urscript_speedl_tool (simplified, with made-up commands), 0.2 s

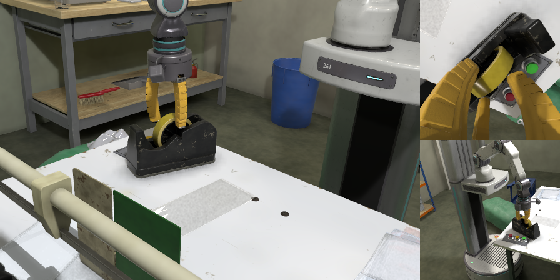R -61 349 866, 5 100 2, -100 5 -6, 47. Camera 1212, 2 41 91, 100 -5 0

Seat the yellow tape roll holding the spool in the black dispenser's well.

speedl(in_tool([0.002, 0.000, -0.024, 0.00, 0.00, 0.00]), a=5)
rq_move(103)
